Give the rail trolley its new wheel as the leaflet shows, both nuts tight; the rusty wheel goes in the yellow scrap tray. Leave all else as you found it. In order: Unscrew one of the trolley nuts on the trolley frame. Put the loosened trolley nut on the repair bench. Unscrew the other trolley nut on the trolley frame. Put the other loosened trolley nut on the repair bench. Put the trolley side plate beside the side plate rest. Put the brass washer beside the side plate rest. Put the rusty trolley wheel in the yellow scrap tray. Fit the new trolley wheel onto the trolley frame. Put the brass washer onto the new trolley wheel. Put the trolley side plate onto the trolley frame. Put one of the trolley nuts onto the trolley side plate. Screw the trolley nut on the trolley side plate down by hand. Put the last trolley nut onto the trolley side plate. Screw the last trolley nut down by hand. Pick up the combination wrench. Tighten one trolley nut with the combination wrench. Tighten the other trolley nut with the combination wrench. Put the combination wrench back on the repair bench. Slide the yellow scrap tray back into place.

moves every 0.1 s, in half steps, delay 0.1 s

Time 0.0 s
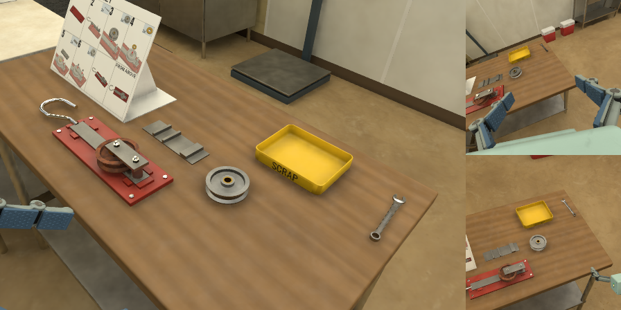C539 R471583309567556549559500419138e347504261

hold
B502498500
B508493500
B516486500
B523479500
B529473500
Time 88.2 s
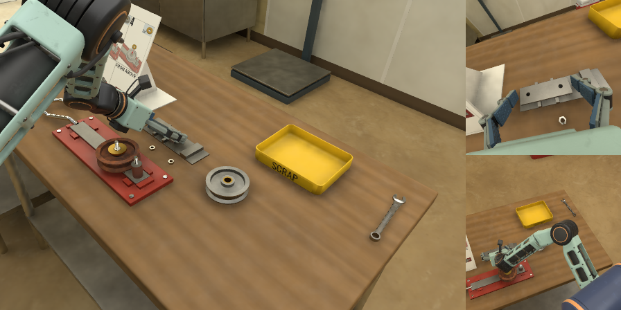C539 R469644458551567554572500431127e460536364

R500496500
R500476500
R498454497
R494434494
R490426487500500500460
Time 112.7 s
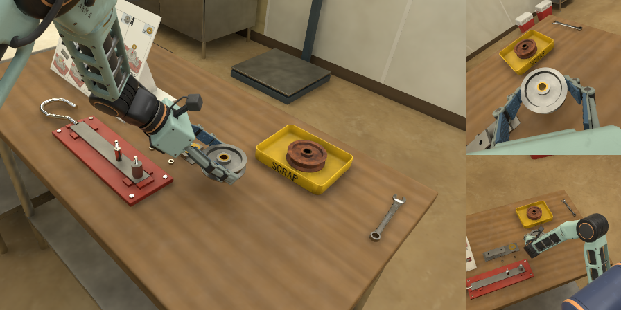C539 R503627410571568519526500404095e457513339

R409482523
R399490526500498500500
R395494526
R395494526
R395496526e474516543
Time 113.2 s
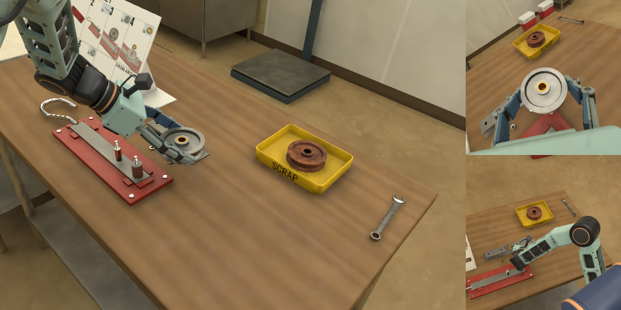C539 R477624417571568520527500404095e448513347

R395496526
R397496525
R399494526
R421498518
R447504512
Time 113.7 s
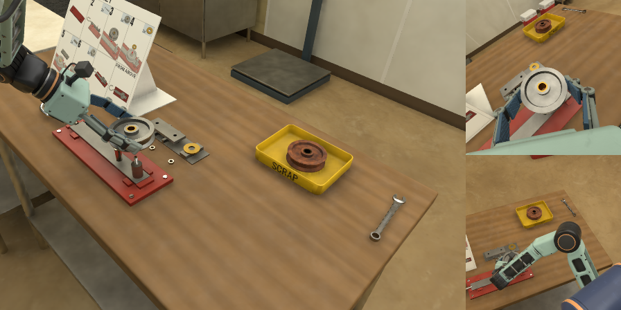C539 R449623424571568520527500404095e439519359

R474504506
R489504502
hold
hold
hold
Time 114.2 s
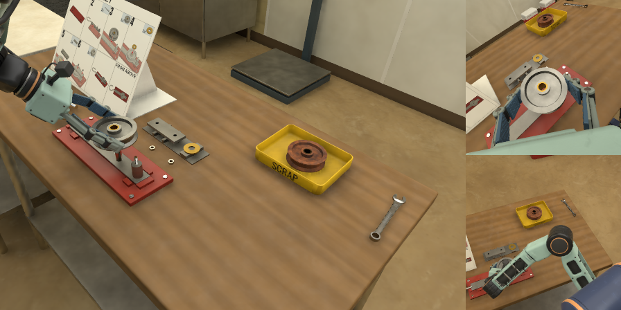C539 R444625426571568520527500404095e438520362

hold
R499496498
R499500498
R499504498
R499506498
R499506498
R500508496
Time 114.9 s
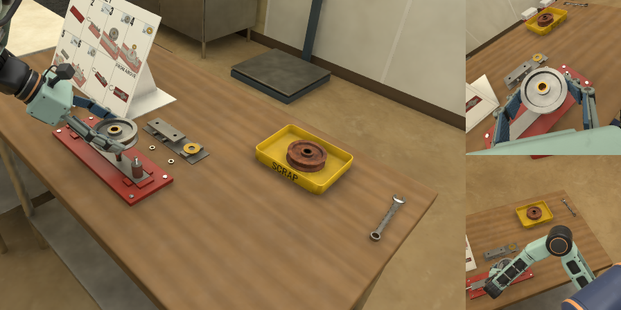C539 R444627426571568520527500404095e438521363

R498508497e507510508
R499506498e507510508
R500506500e501506506
R499506498
R497506499
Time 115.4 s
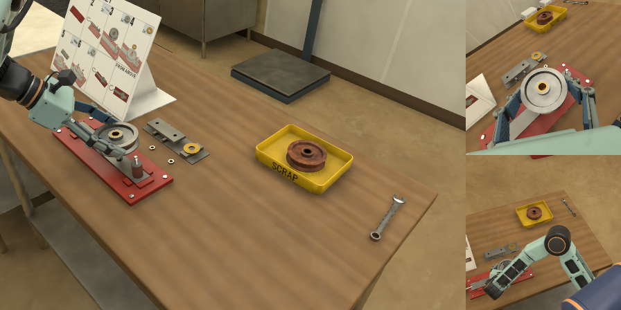C539 R445630425571568520527500404095e439523365

R499508498
R499506498
R499506498
R497506499
R498508501
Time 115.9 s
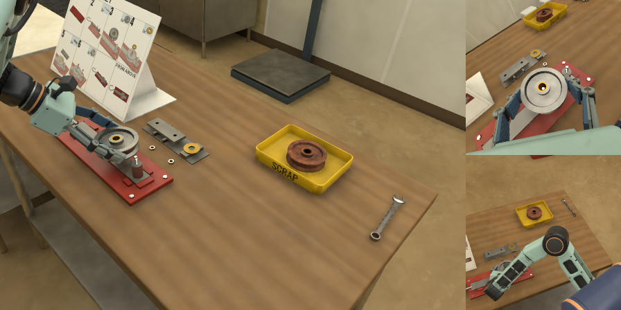C539 R444633425571568520527500404095e439525366

R500506500
R499506498
R499506498
R499508498
R497506499
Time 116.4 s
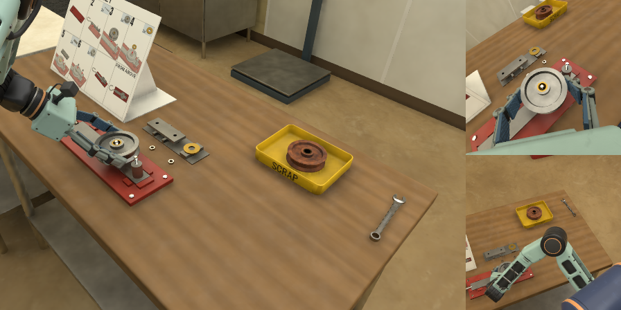C539 R445636425571568520527500404095e439527368

R498506501
R500506500
R499506498
R499506498
R499508498
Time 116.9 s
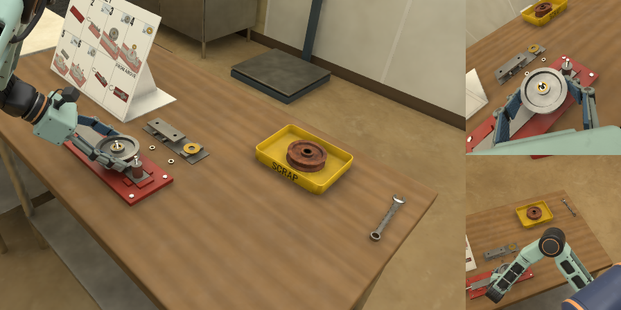C539 R444639425571568520527500404095e438529369

R499506498
R500506500
R498504501
R499504498
R499506498
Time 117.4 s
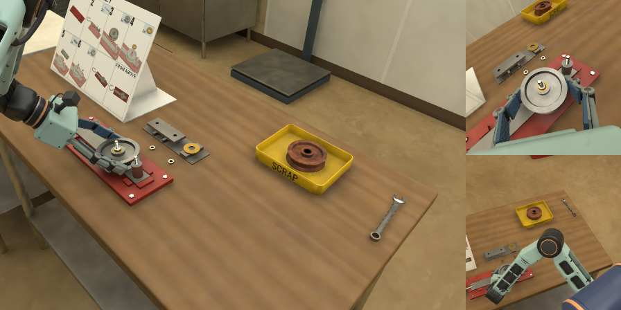C539 R445641425571567520527499404095e438530370

hold
hold
R500496500500500500500
hold
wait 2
R499496498
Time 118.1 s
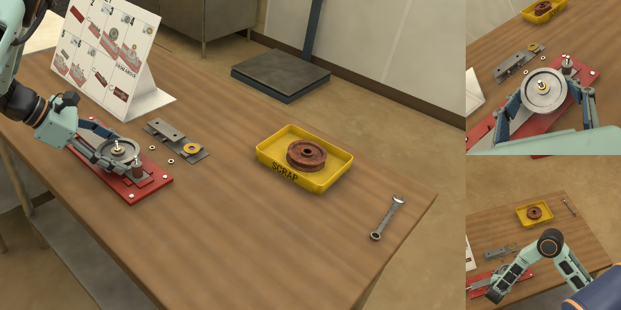C539 R445641425571567520527499404095e438530370

hold
hold
hold
R500500500500500500519
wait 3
R499498498
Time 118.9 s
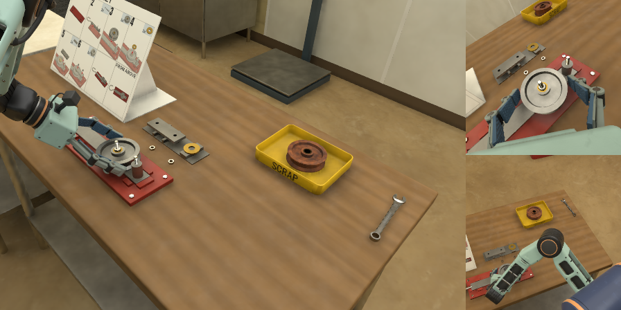C539 R445641425571567520527500404114e438530370

R500488500
R500472500
R500446500
R505426501500498500460
R526430508501490502460
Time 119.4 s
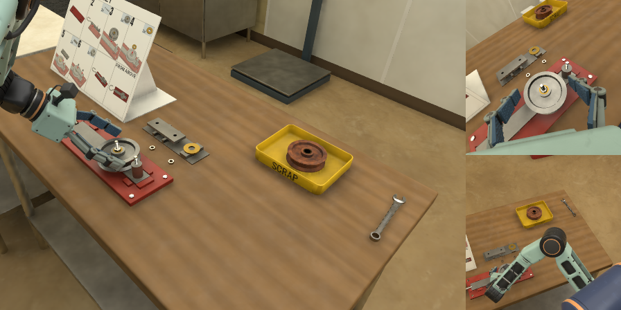C539 R445632425571567520528500404114e438522364

R551452516499482503460
R577476525498472501460e544470444
R595492533498464501460
R603500535501462502500
R598500533503462501500
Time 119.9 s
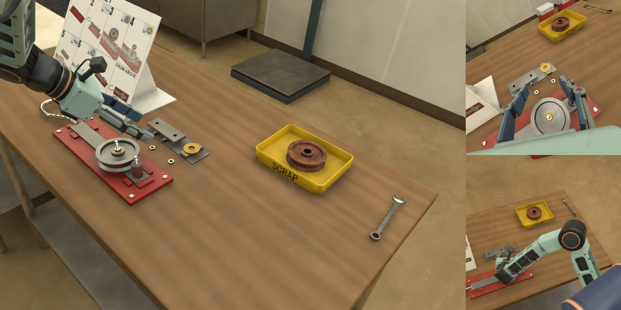C539 R463623431563569536550499413062e448514348

R595504533502464499500
R586514529502468499500
R560536520503476498500e552526490
R534556510503486498500e553540511
R510556506e539540519
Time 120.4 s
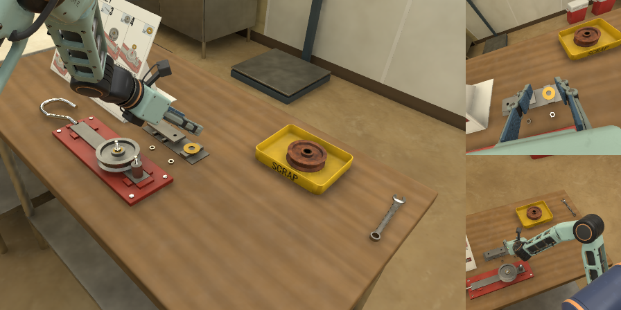C539 R485628438551568553572500430057e461518343

R501542502
R500526500
R500514500
hold
hold
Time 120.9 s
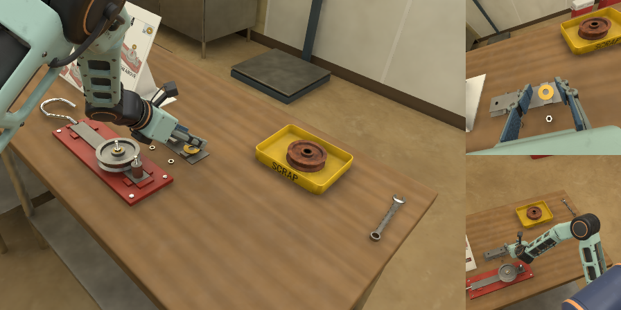C539 R486637439551567554573500431057e465523346

hold
R500514500500500500494
R498528501
R498528501
R500518500
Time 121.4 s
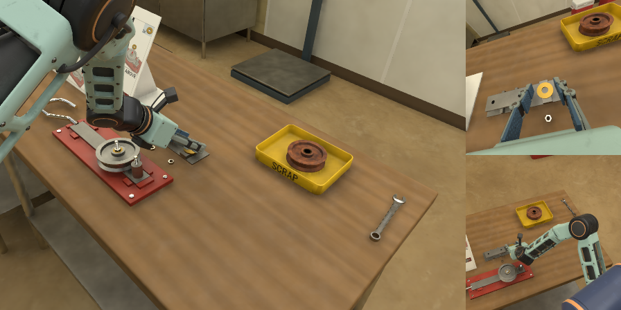C539 R486641439551567554572500431051e467526349

R499512498
hold
R498504501
hold
R500500500
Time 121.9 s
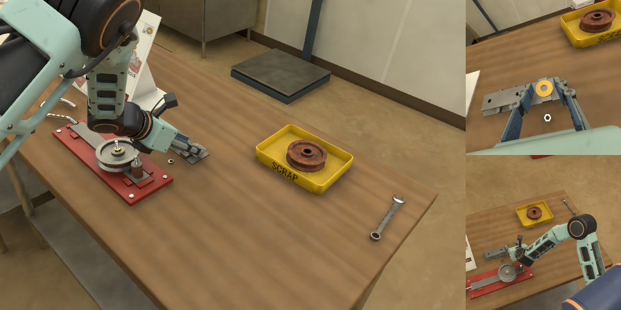C539 R486643439551567554572500431051e467528349

hold
R500500500500500500460
R500500500500500500460
R500500500500500500460
R500500500500500500460
hold
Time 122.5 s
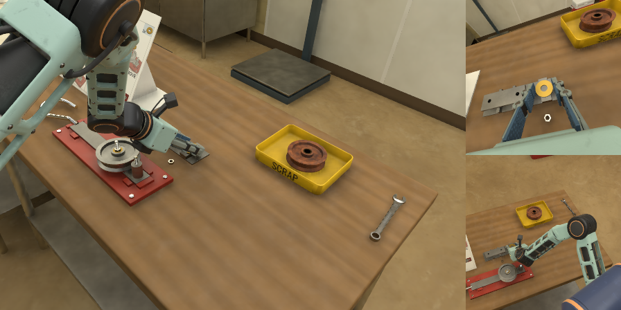C539 R486643439551567554572500431040e467528349

hold
R500496500
R500476500
R497450499
R491430496
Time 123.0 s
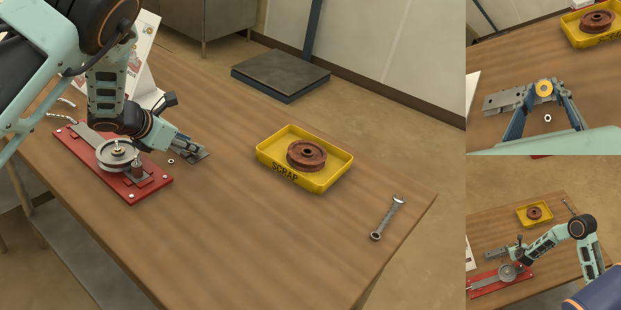C539 R486641439551567554573500431040e466526348

R482424492e460444463
R464436486e460452468
R447452480
R426470476
R408486470
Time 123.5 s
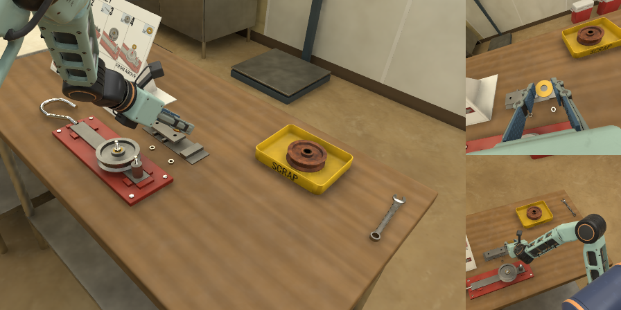C539 R476623435551567554572500431040e453511339

R399496466
R398500464
R398502464
R405506467498502501500e472500519
R441514481
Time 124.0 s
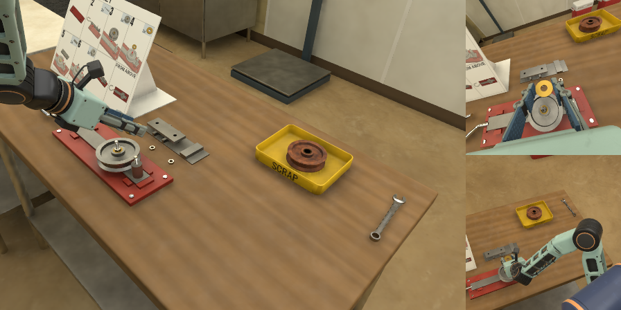C539 R448622426551567554572500431040e442507342

R480524493
R498522501
R501512502
R500506500
hold
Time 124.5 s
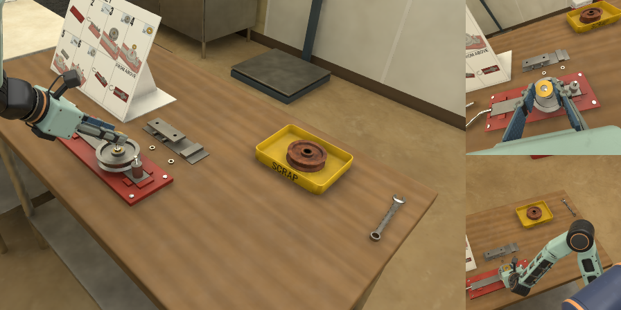C539 R443626424551567553572500430040e443510346

hold
hold
R500502500
R500506500
R501510497
R501510497
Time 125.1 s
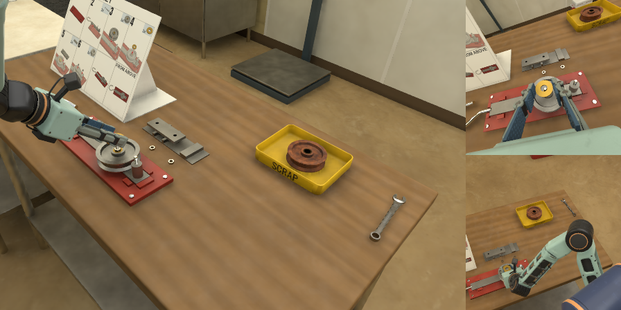C539 R443627424551568553572500430040e443511347

R501510497
R502512499
R502512499
R500510500
R500510500
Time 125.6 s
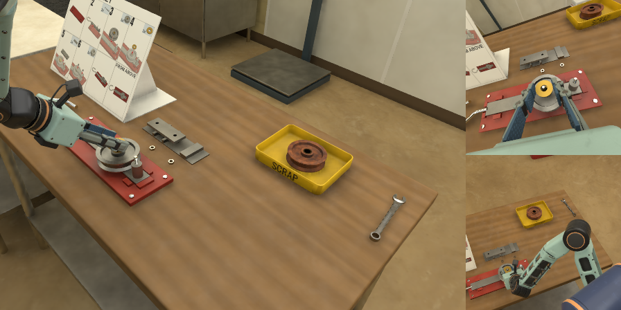C539 R443631424551567553572500431040e444513350

R500512500
R500512500
R500510500
R500510500
R500508500
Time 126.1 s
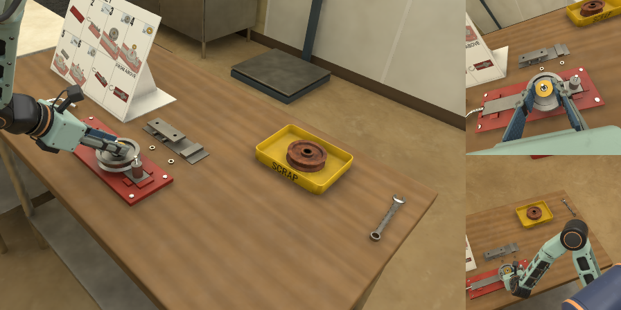C539 R444633424551567553572500431040e445515352

R499506498
R499502498
hold
hold
R499502498498500501514
R499502498498500501509
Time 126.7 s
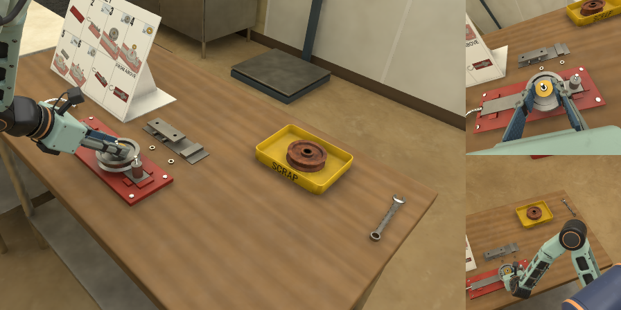C539 R443634424551568553572500431043e445516353

hold
hold
R501492502
R500482500
R501464502
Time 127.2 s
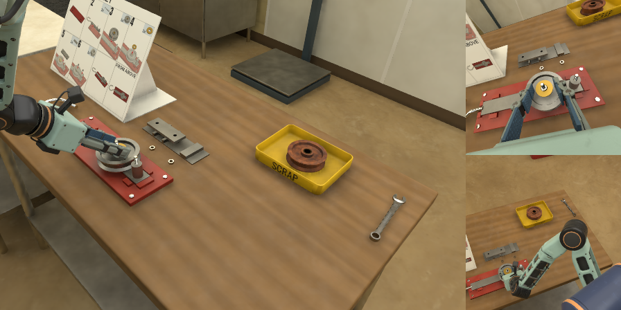C539 R443633424551568553572500430049e445514351

R502444503
R515448521500500500540
R536470551500500500540e515498489
R554490573500500500540e531520514
R561498580500500500540e533528525
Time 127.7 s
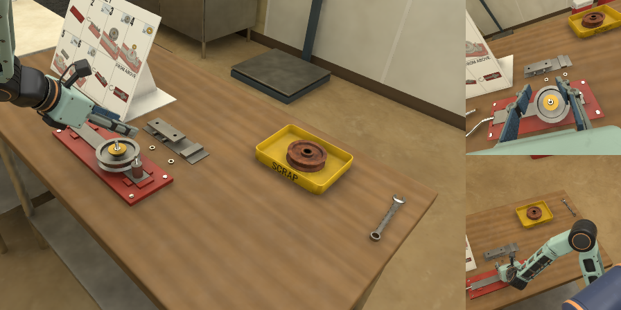C539 R449623431551568553572500430068e443509344

R558500584502498499540e533534529
R560500583502500499540e531536530
R557506578502500499535
R549516569
R534534550
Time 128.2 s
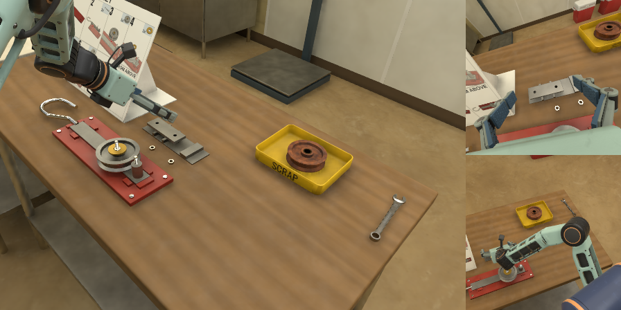C539 R466624455551568552572499430137e453521355

R517554525
R506560510
R502548503e517532520
R500532500
R499518498
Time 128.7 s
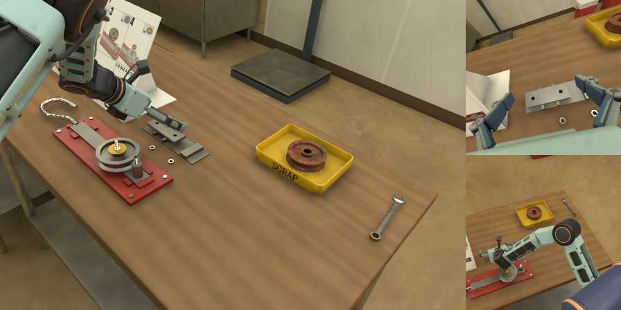C539 R469636458551567553572499431137e456529361

R497508499
hold
hold
R498514501
R497526499
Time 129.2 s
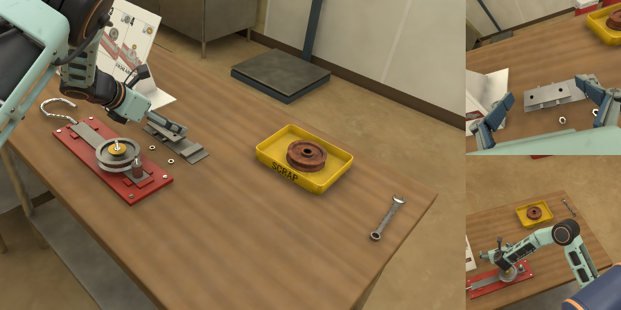C539 R468639458551567553572500431137e457532363

R497526499500498500500
R500518500
R500510500
R500506500
hold
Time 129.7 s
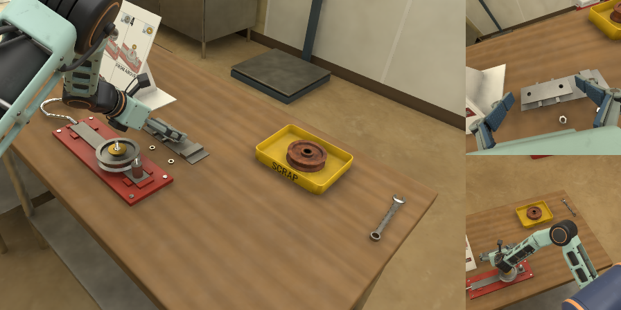C539 R468643458551567554573500431137e458534364

hold
hold
R500500500500500500460
R500500500500500500460
R500500500500500500460
R500500500500500500460
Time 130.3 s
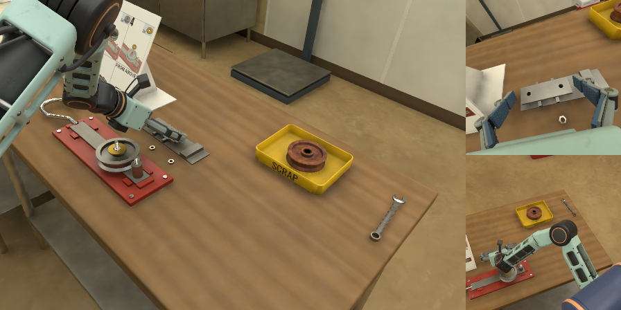C539 R468643458551567554573500431118e458534364

R500500500500500500460
R500500500501500502490
R500500500501500502490
R500502500500500500490
R498492501
